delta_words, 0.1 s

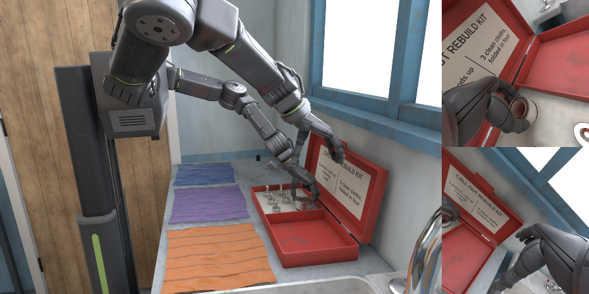R 206 229 641, 0 100 0, 100 0 10, 81, tips 13 -10 103, 18 89 104, 3 90 105, -11 90 102, -24 88 86. L 254 457 883, 0 100 0, -87 0 49, 41, tips 13 -9 105, 20 -63 105, 5 -63 105, -9 -35 47, -18 -34 43. Base. Camera 514, -1 28 96, 100 5 0

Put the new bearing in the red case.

R right 0 tipaway 0 L right 2 down 4 near 1 close 15t502476495i499513497m500513496r500500500l500500500
